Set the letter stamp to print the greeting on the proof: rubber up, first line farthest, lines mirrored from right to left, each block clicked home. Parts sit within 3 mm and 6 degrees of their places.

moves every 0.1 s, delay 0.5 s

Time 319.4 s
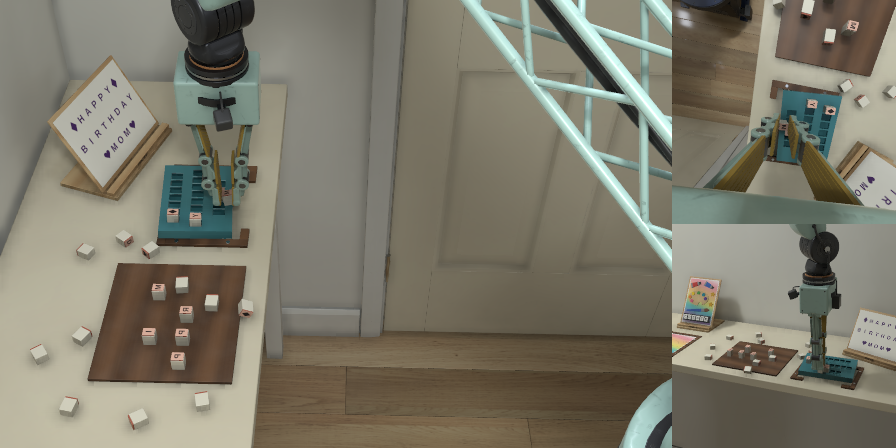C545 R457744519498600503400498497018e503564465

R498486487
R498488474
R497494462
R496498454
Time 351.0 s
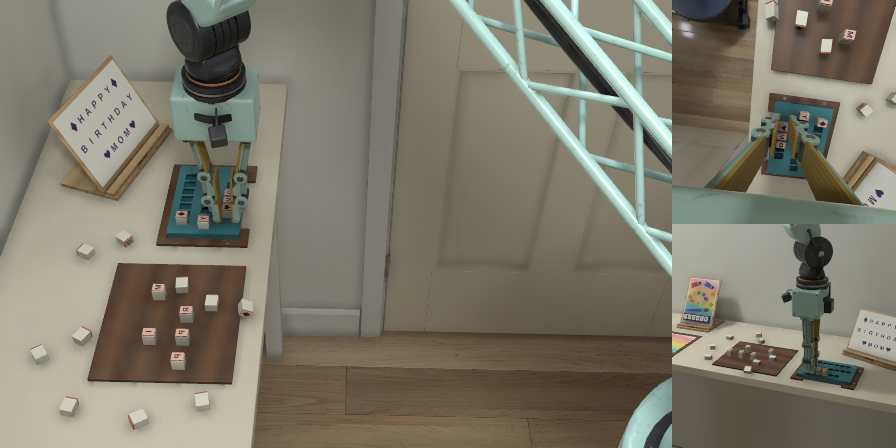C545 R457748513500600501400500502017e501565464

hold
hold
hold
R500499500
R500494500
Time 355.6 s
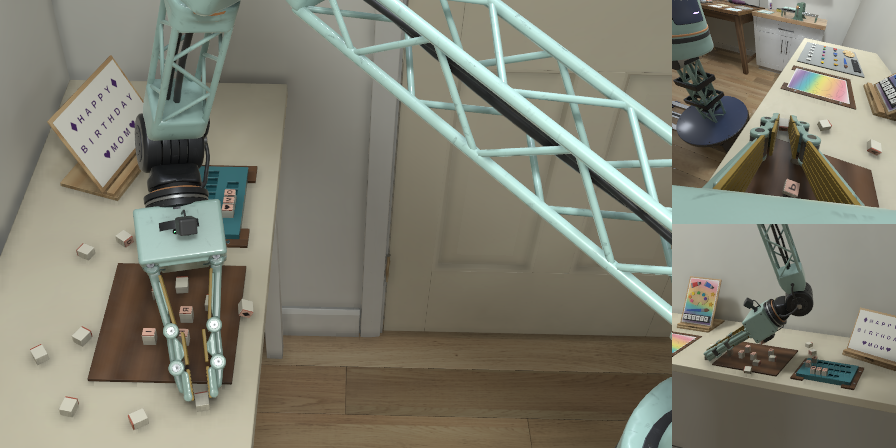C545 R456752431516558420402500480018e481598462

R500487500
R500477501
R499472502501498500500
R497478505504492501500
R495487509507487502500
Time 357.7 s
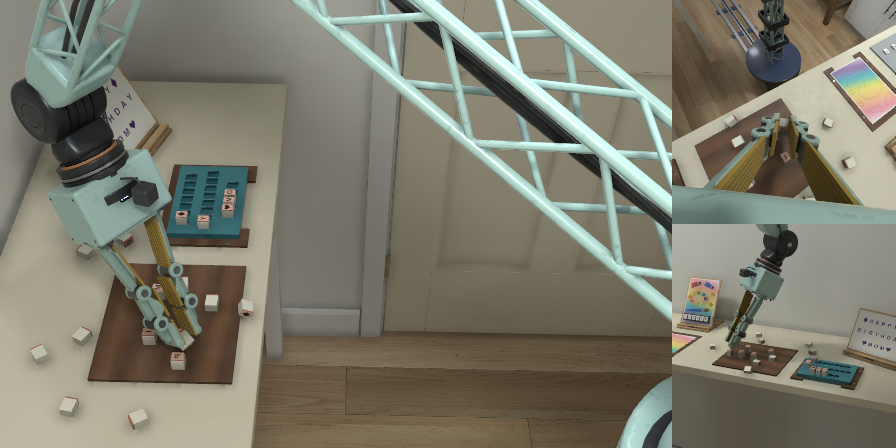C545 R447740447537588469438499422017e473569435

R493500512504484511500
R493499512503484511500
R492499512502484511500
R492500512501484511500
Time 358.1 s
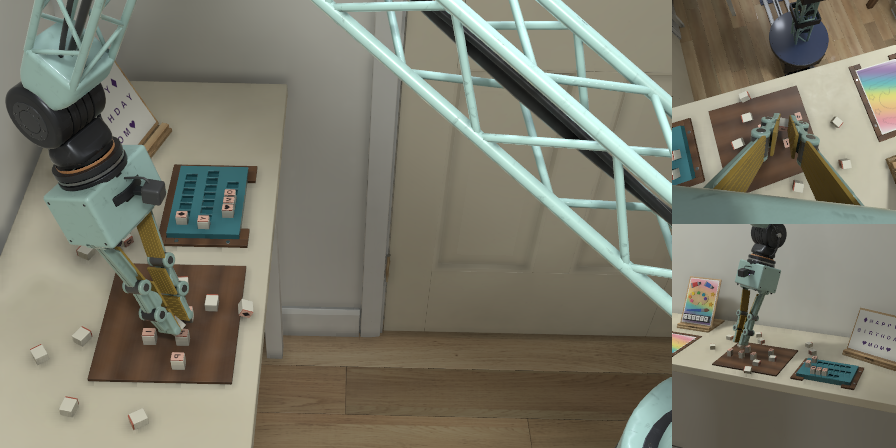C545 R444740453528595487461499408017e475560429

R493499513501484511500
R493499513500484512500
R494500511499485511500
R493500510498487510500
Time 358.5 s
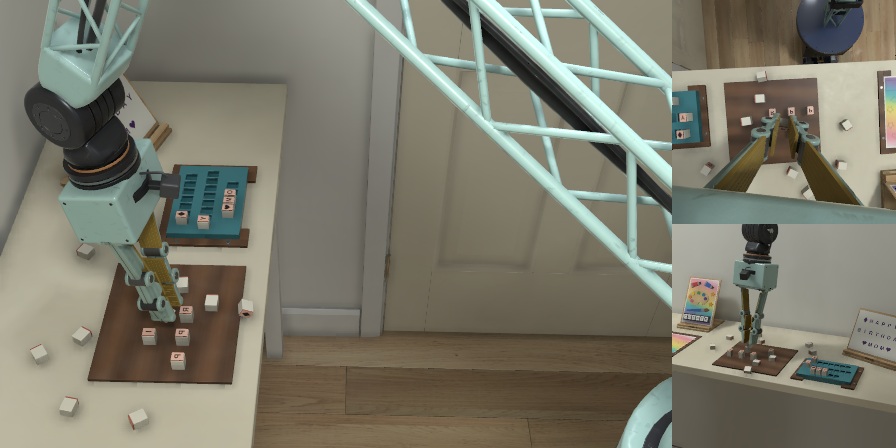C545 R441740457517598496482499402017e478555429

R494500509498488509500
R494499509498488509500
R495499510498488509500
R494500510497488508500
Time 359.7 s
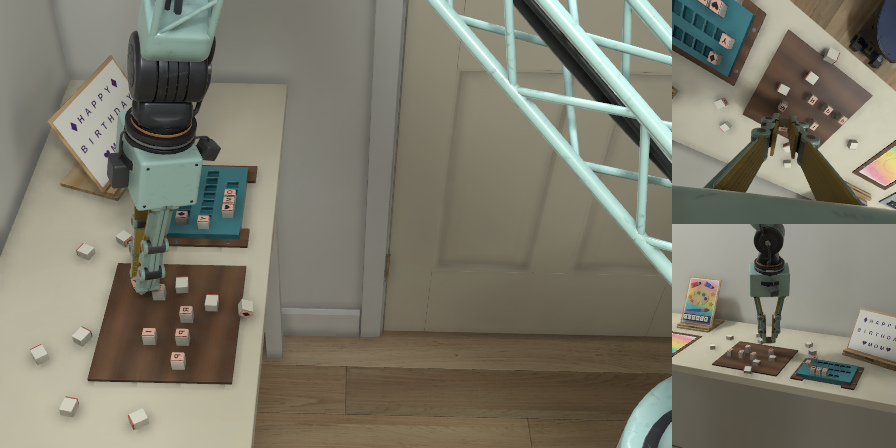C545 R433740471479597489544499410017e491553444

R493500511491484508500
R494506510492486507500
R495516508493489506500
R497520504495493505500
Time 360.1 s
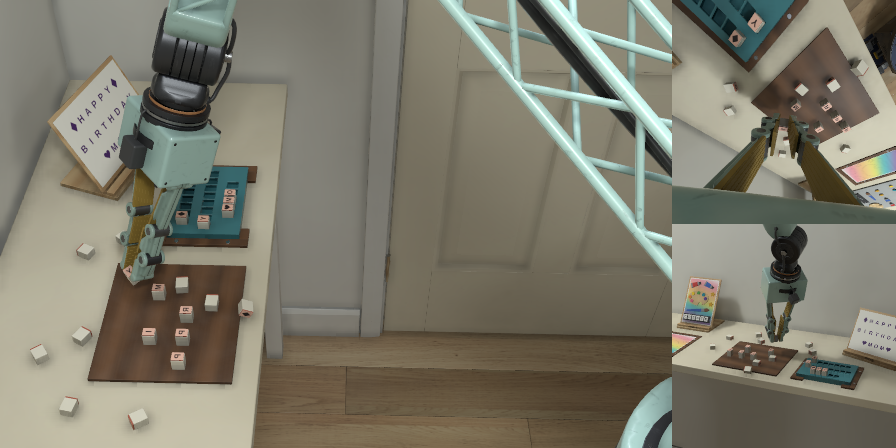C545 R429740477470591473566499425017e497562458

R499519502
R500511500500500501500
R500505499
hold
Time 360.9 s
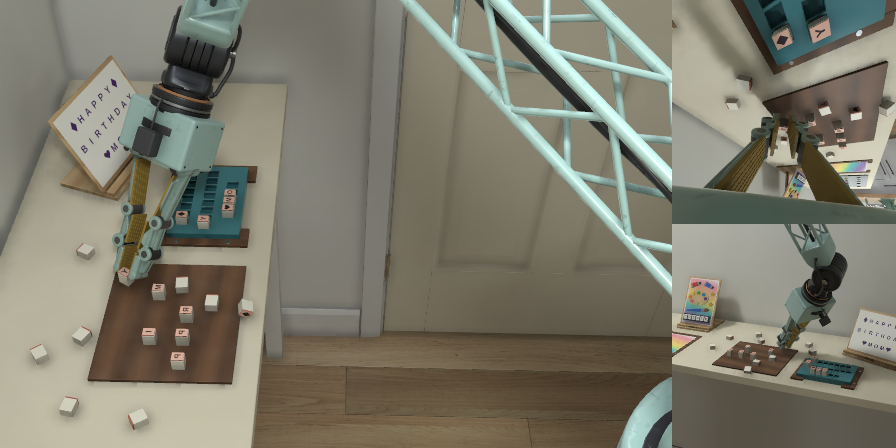C545 R425747482468581451584500445017e497583471

R500507500
R500504500500500500510
hold
hold
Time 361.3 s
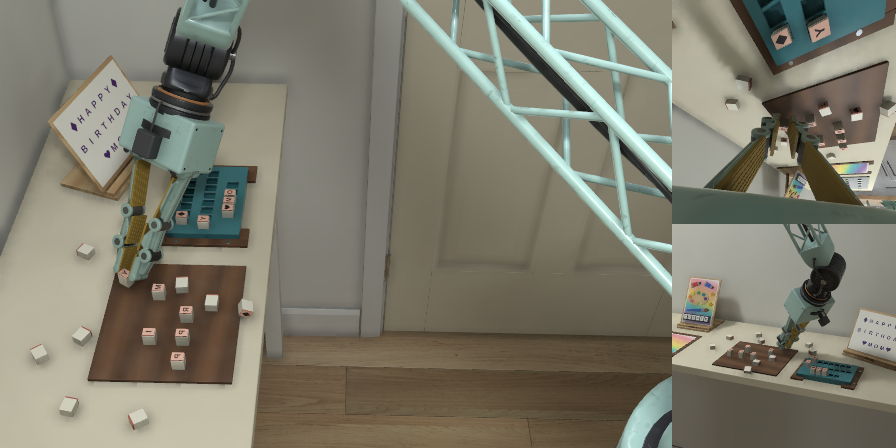C545 R426748482469582452584500445017e497583471

hold
R500500500501500500500
R500500500503500498500
R499499499506500496500
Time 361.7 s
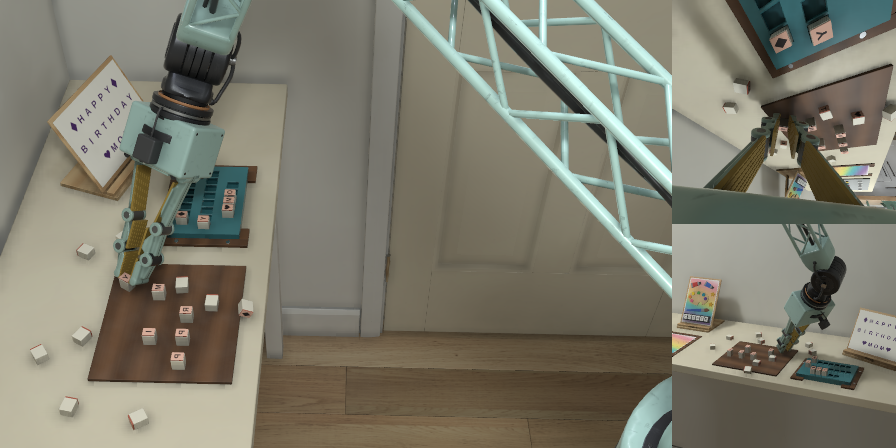C545 R426750482469582452584499445021e496584471

R499498497509500494500
R499497497513500492500
R498496497515500490500
R498496497515500489500
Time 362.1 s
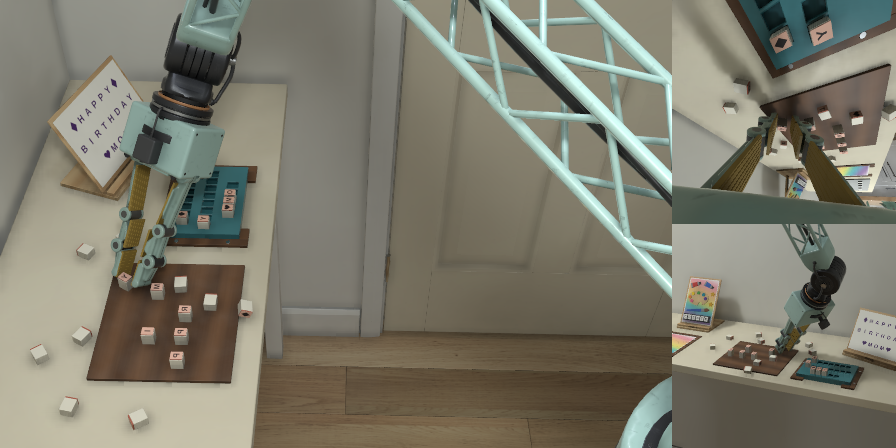C545 R426750482469582452584500445027e496583470

R498497497515500489500
R498499498516499490500
R497499497516499490500
R498499497515500490500
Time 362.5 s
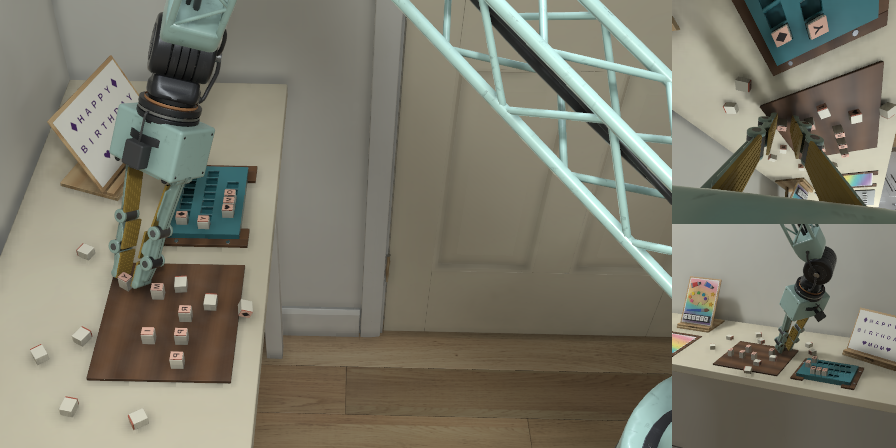C545 R425749481476591465583500445027e491574461

R498499498512500491500
R498499498509500494500
R499501500505500497500
R500502500
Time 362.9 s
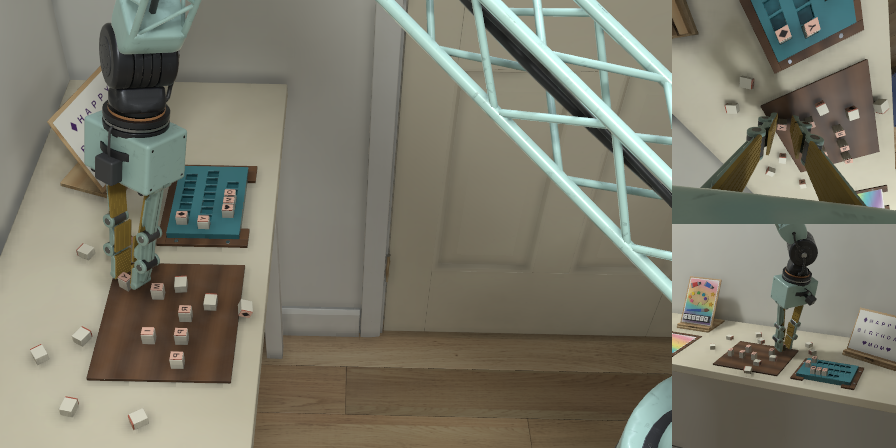C545 R425748480490598484584500445027e484568448

R500502500501500499500
hold
hold
hold
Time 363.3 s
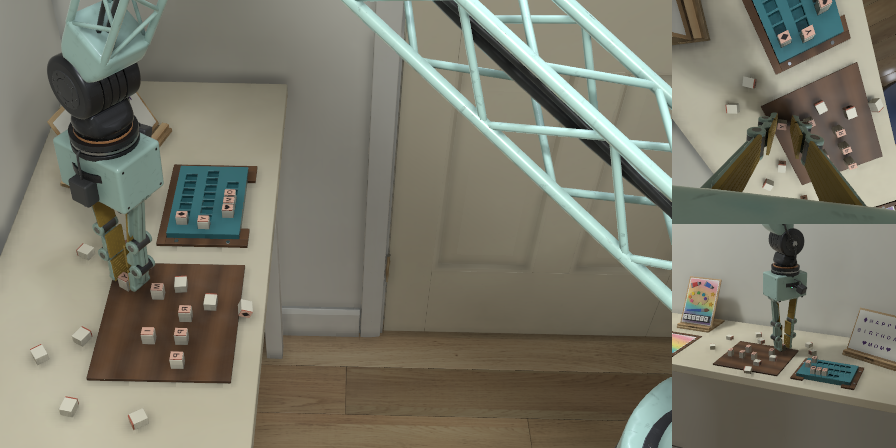C545 R424748479499600499583500445027e478566441

hold
R499500501
R499500501500499500500
R499500501
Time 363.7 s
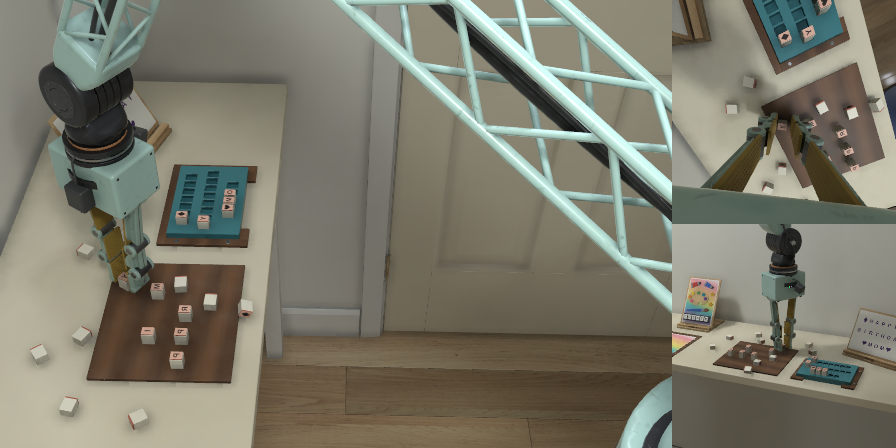C545 R424749479500600500584500445027e478567440

hold
hold
R500500500500500500482
hold
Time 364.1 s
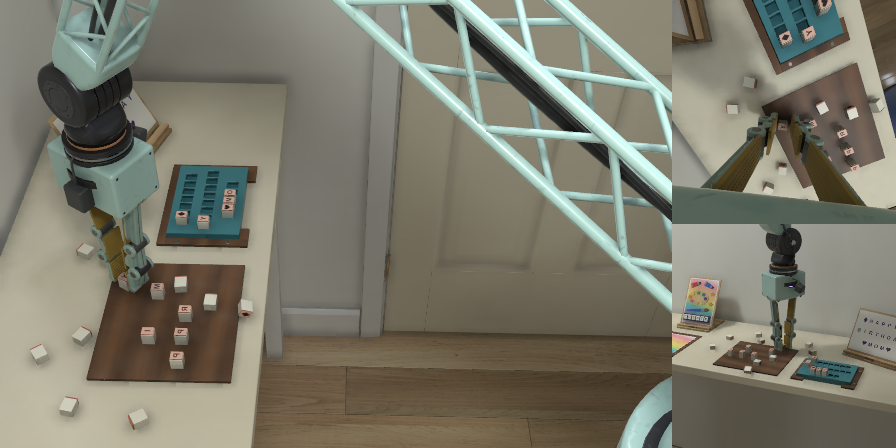C545 R423749479500600500584500445027e478567440

hold
hold
R499499500
R499494500
R500488501500499500500
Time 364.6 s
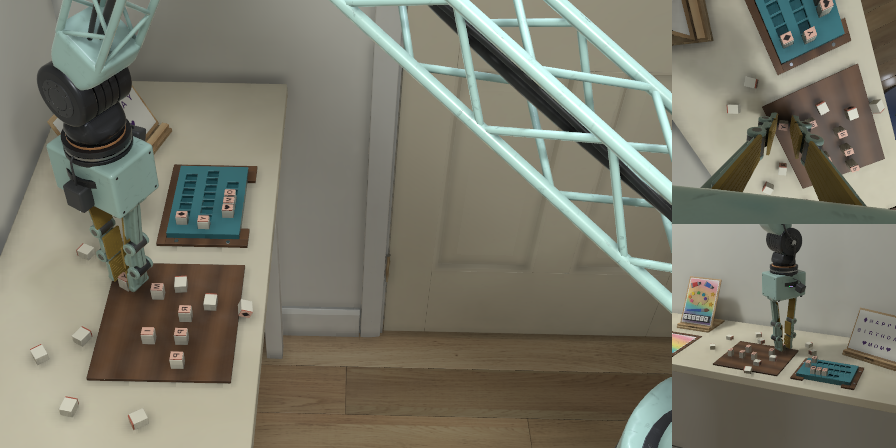C545 R423749479500600500584500446018e478567440

R503481505500497500500
R506479512500495500500
R511485524499491500500
R515495534499486499500
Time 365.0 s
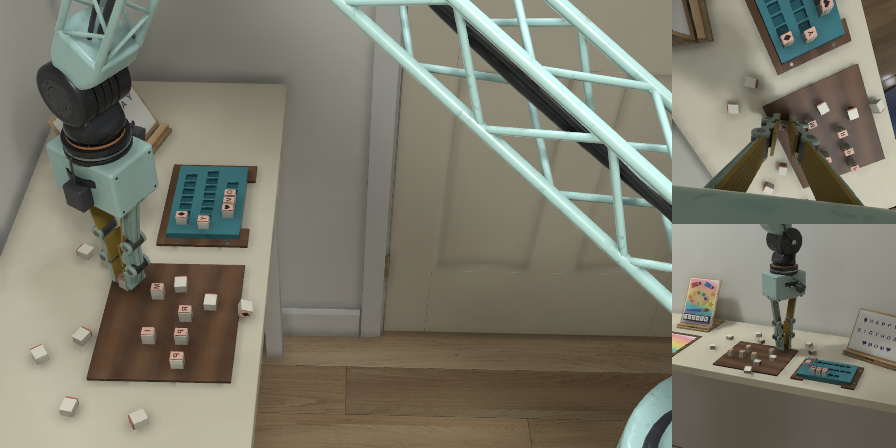C545 R423748479500600500584500446017e478567440

R516502539499484500500
R516501539500484500500
R517499540502484500500
R517500539502484500500
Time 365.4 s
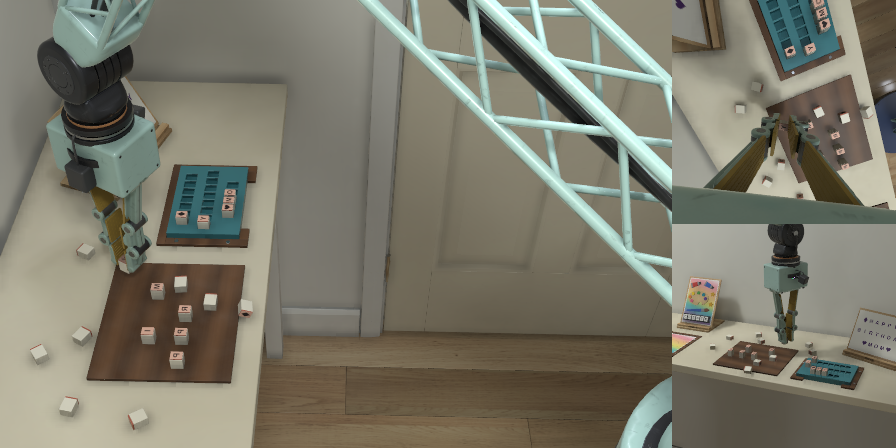C545 R425740483500600501587501451017e481562440

R516501539501484500500
R516501537501485500500
R511503526501489500500
R506504515502494500500
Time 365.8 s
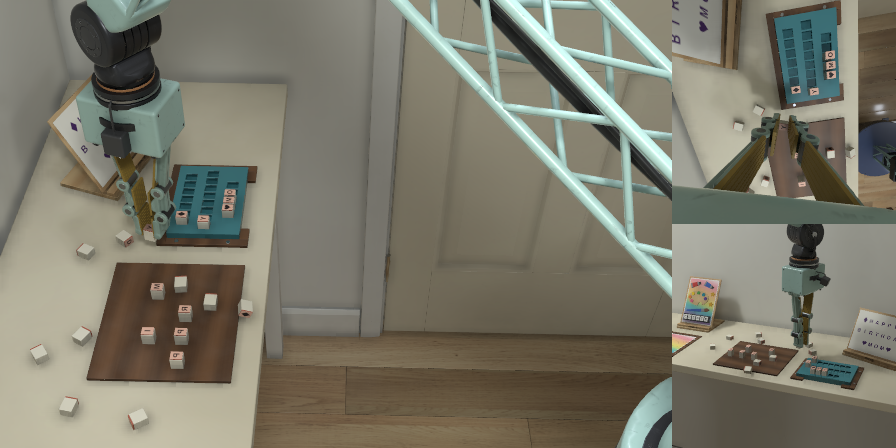C545 R433740501500600499597500476017e489565452

R502507505
R501509501
R500508499
R499506499500500500500
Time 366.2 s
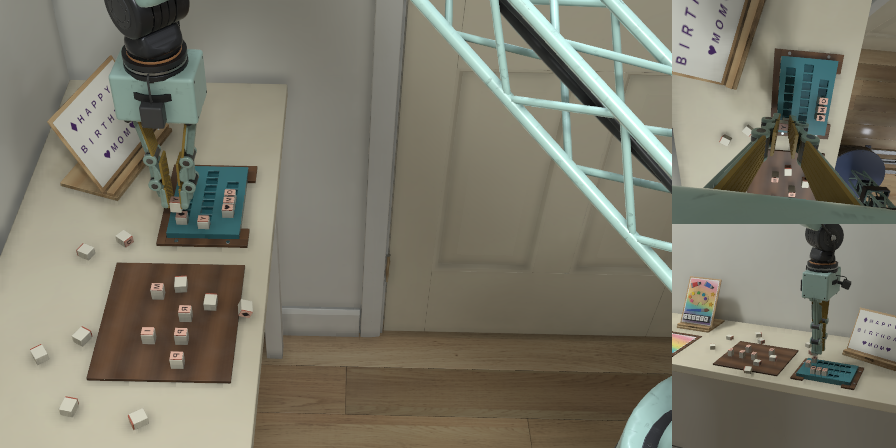C545 R439741515500600499600500495017e493568459

R499504500
R500503500
hold
hold
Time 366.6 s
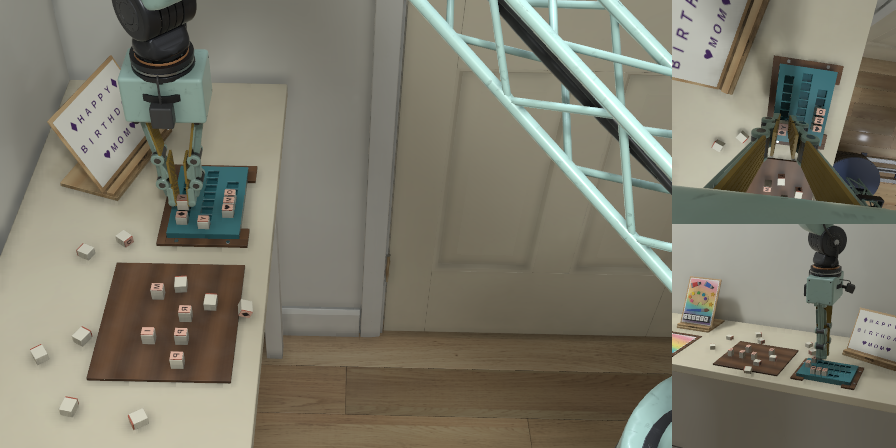C545 R440744518500600500600500499017e494571461

hold
R500501500
R500503500
R499504500
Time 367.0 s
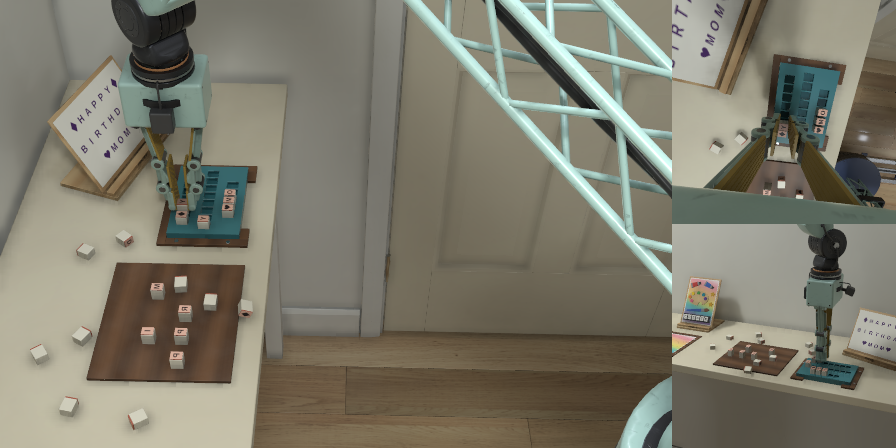C545 R440745518500600500600500499017e493572461

R499503501
R500501500
R501501498
R501501499
hold
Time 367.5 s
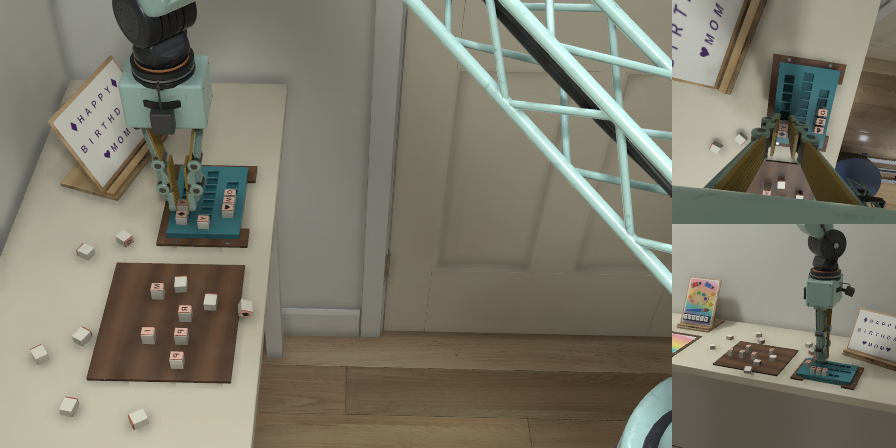C545 R440746518500600500600500499017e493573462

R500502501
R500504500
R500509500
R500511500
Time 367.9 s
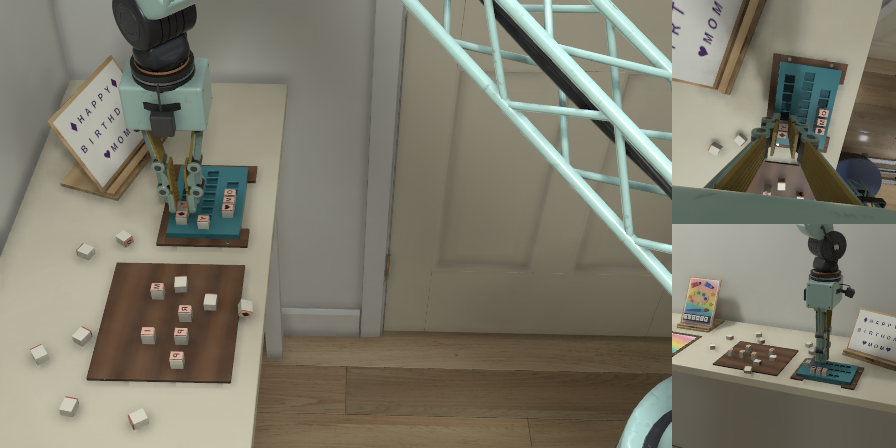C545 R440747517500600500600500499017e493573462

R500511500
hold
hold
R500507500
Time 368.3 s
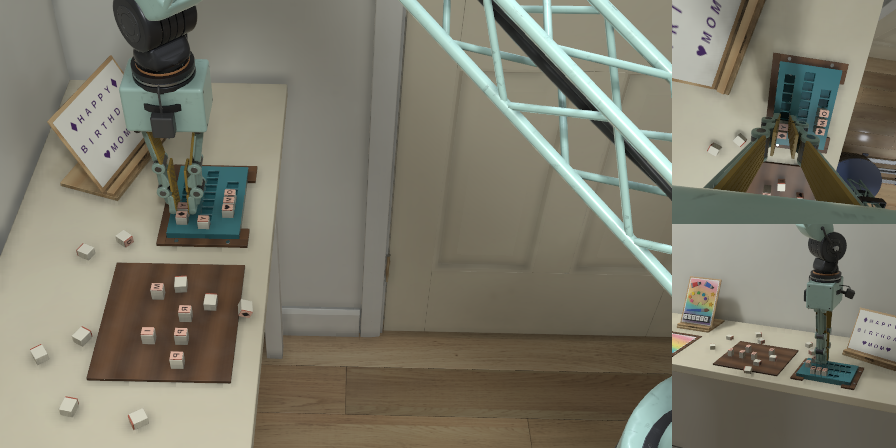C545 R439748518500600500600500499017e492574462

R500503500500500500510
R500503500500500500506
hold
hold
hold
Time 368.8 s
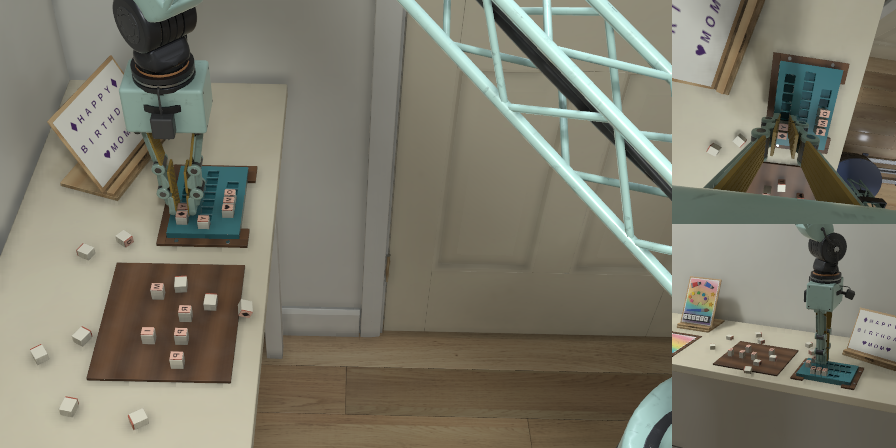C545 R439748518500600500600500499017e492574462

hold
R500499500
R500495500
R500490500
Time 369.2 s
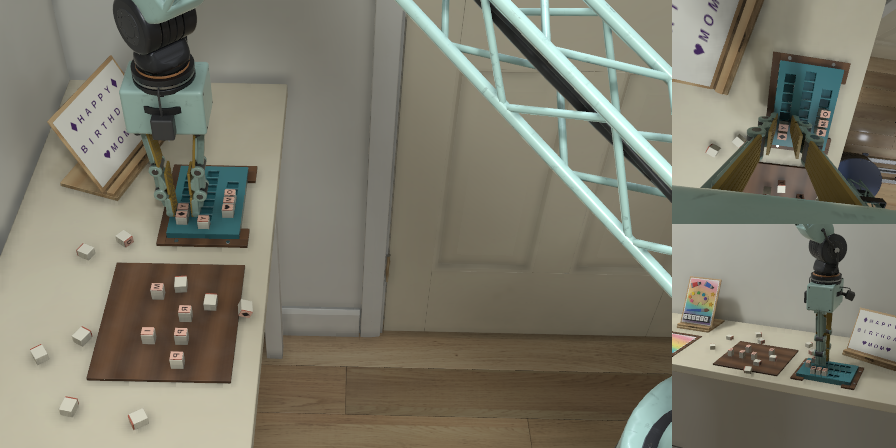C545 R439749518500600499600500499024e492575462

R501483499
R501479496
R502480483
R503487467500500500500
R505494454
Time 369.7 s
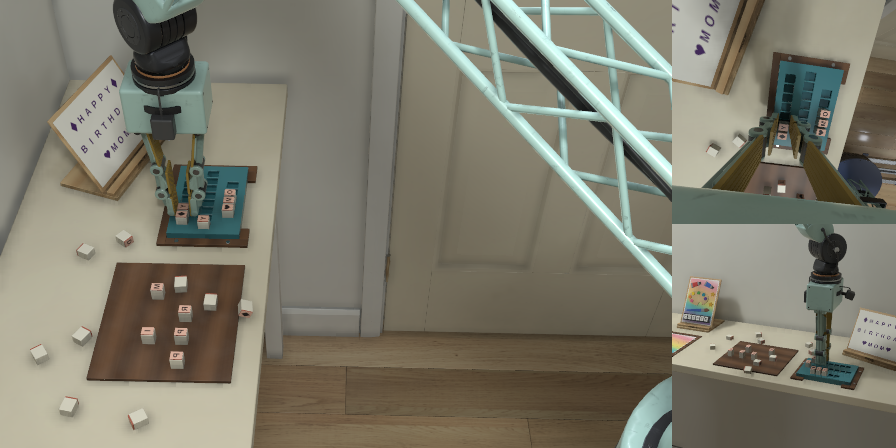C545 R439748518500600500600500499023e493574462

R507498449
R507500447
R507500447499500499503
R507500446
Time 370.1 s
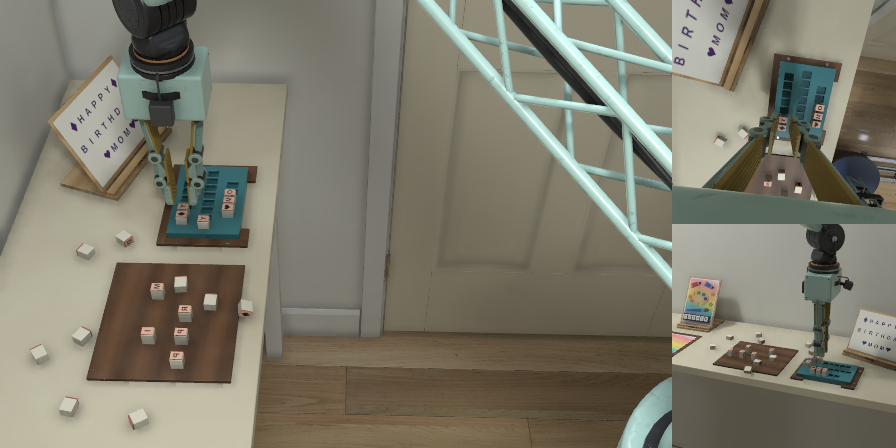C545 R440739513500600500600500499023e494564457

R507500447
R507500447
R506501448
R506504452
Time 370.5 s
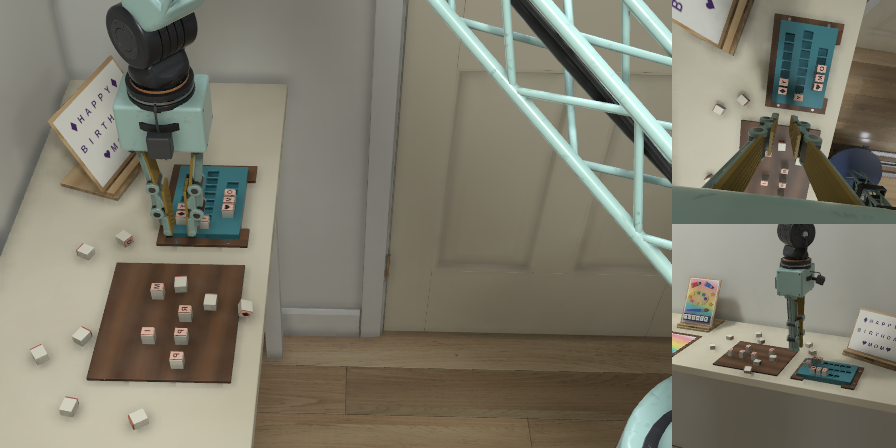C545 R443738491499600501600501499023e491554445

R505508459
R503512476
R501513492
R500511501
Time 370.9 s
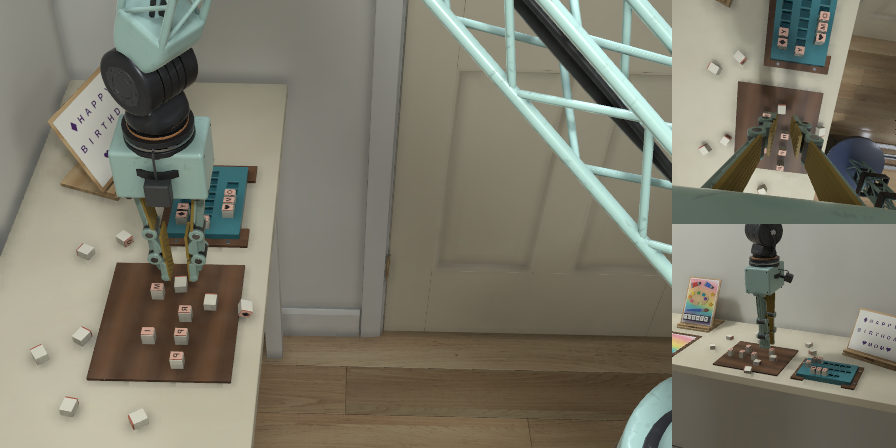C545 R446738468499600502600501499026e488547434

R500507501
R500503500499501500500
hold
hold
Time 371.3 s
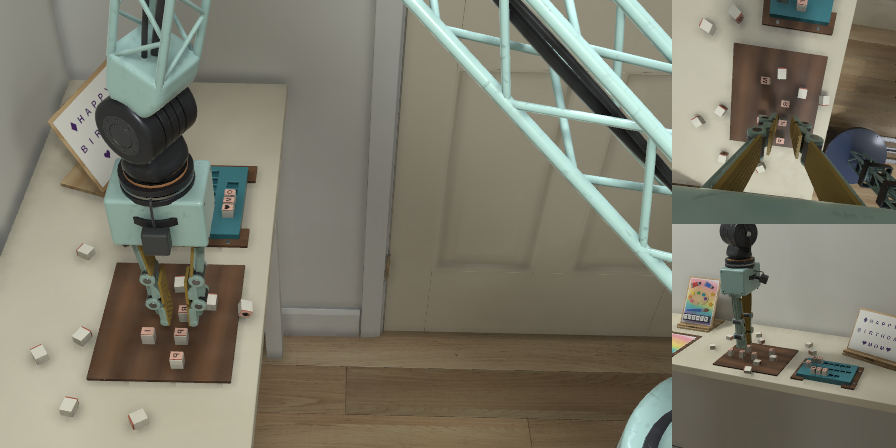C545 R447741454500600502600500499026e484547428

hold
R500503500
R499507500
R499509501
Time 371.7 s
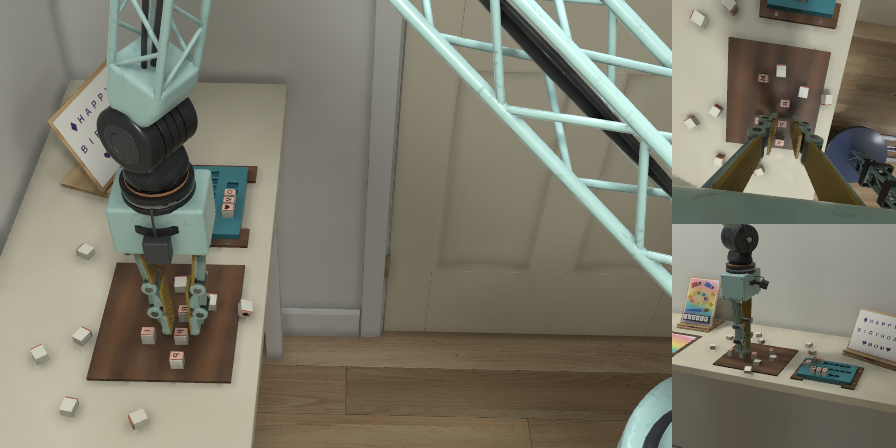C545 R447745454500600500600500498026e483550430

R499508500
R500505500
R500503500
hold
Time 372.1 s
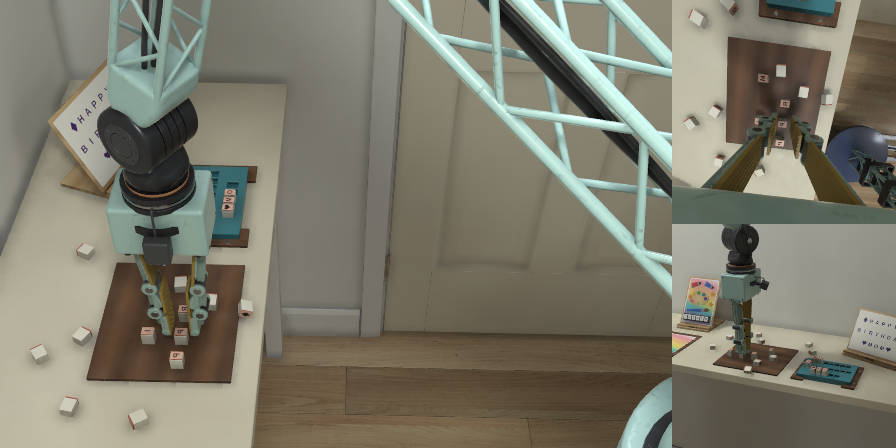C545 R447746454500600500600500498026e482551431

hold
R500500500500499500483
hold
hold
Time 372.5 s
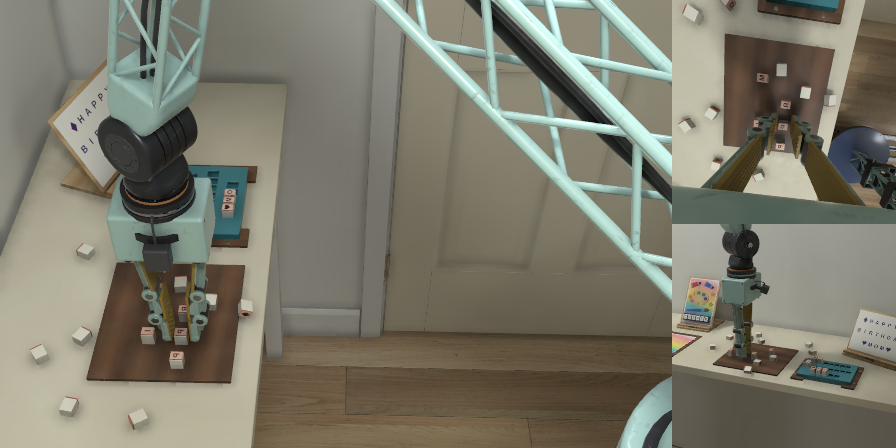C545 R447748454500600500600500498026e481553431

hold
R500499500
R500493500
R499486502
R499480512
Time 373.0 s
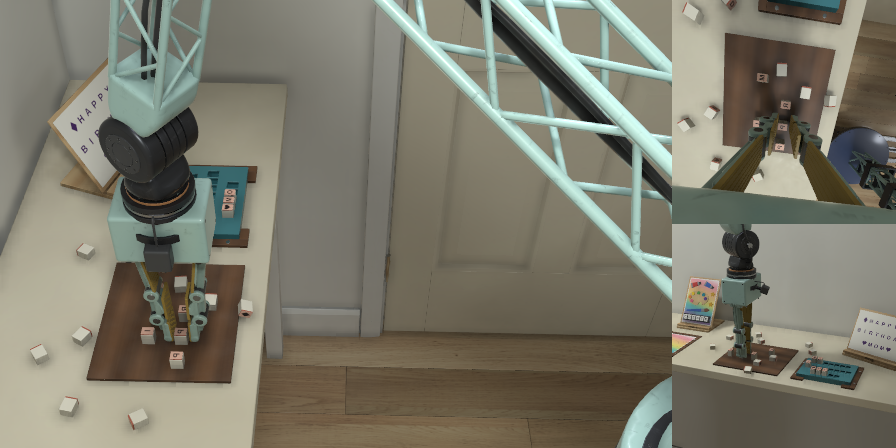C545 R447749454500600500600500499018e481553431

R498480524
R496487540
R494496550
R493502556
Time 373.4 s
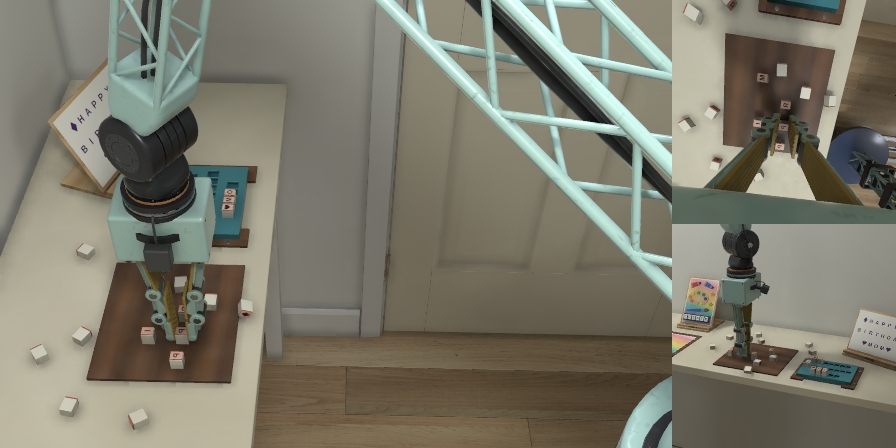C545 R447748454500600500600500499017e482553431

R493501556
R494500556
R494500556
R494500555
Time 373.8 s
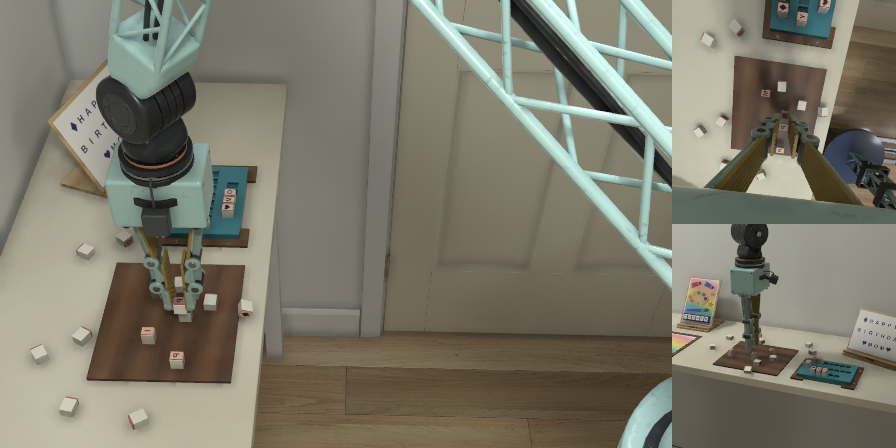C545 R446740466500600499600500499017e488551437

R494501555
R494501555
R494502553
R496503539
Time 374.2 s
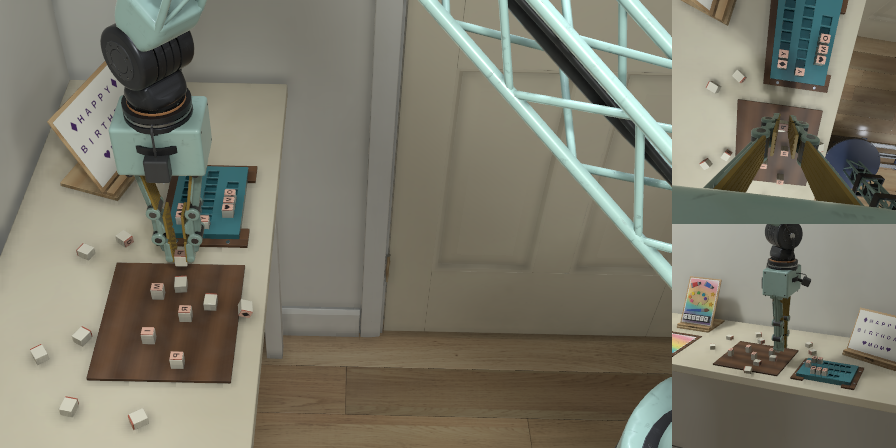C545 R443740490501600498600499499017e492558450

R497505522
R499508508
R499510502
R500509499
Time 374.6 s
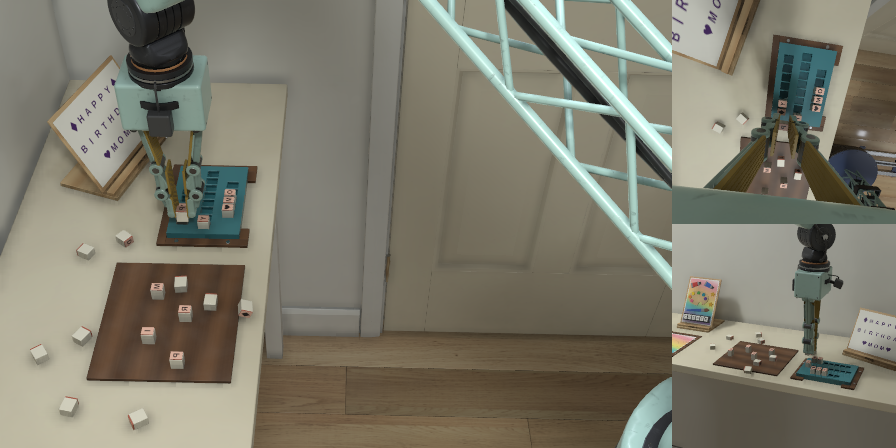C545 R440740514501600498600499499017e495569461

R500506500
R500504500
hold
hold
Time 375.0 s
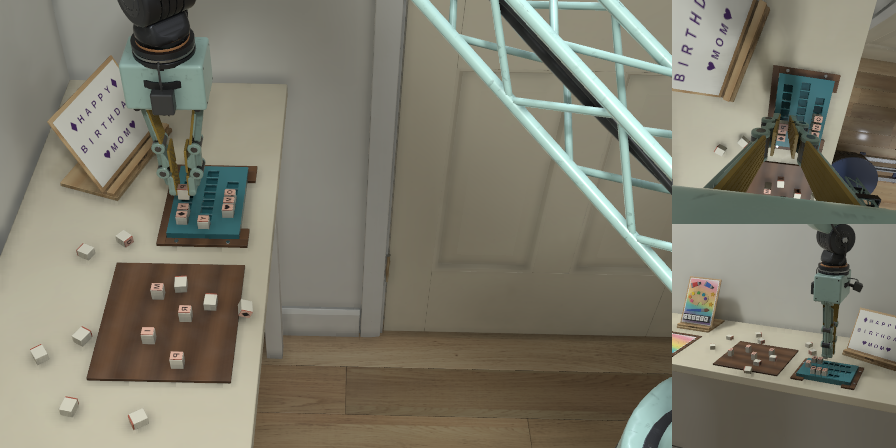C545 R440743522500600499600500499017e495573463

hold
R500502500
R500504499
R500505500
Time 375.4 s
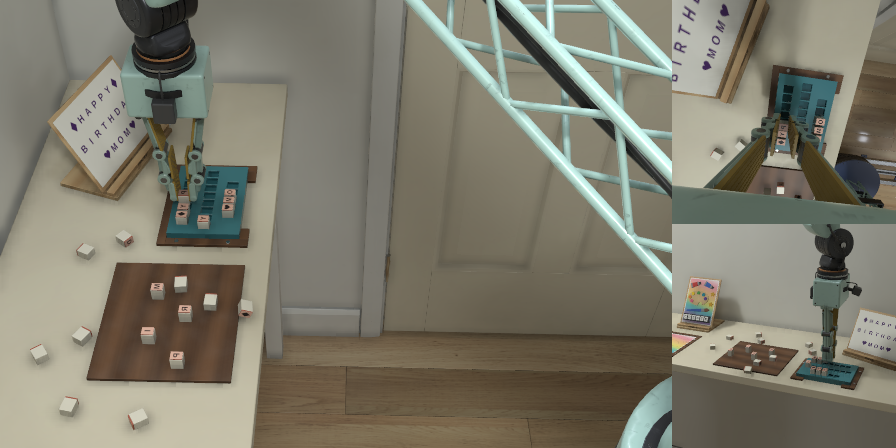C545 R439745522500600500600500499017e494574464

R500503500
R500502500
R500501499
R501501499
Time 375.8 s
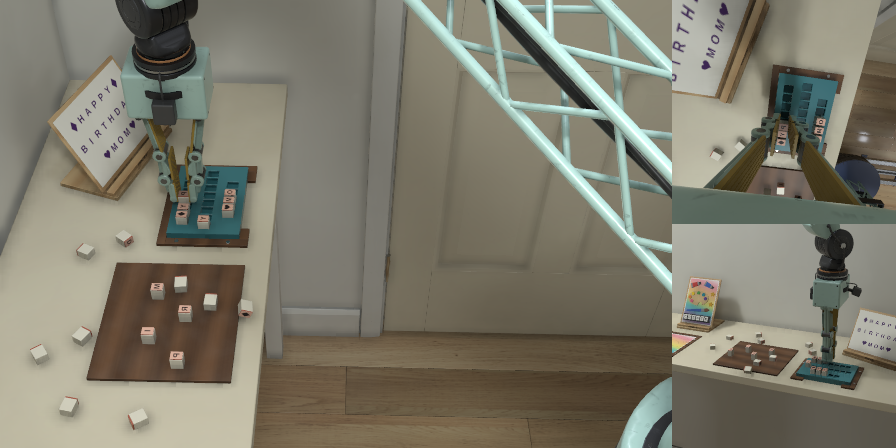C545 R439746522500600500600500499017e494574464

R501501500
R500502501
R500504501
R500509500
